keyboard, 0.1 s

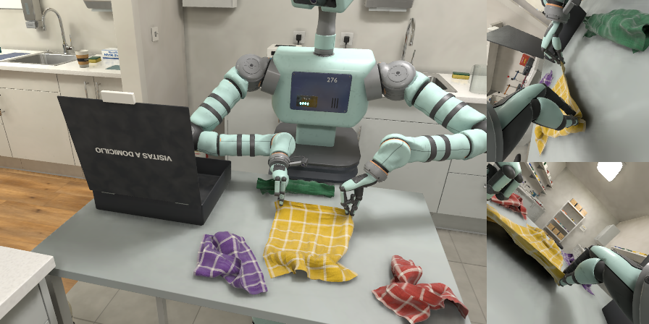R 111 554 900, -3 87 -50, -18 -49 -85, 0, tips 9 35 105, 14 42 105, 5 39 53. L 294 555 857, -5 97 -22, 100 6 5, 0, tips 11 -31 105, 15 -42 105, 5 -38 53. Base. Camera 598, 0 43 90, 100 -1 0

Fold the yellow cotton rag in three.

R> d1 f3 w5 L> d1 f3 w6
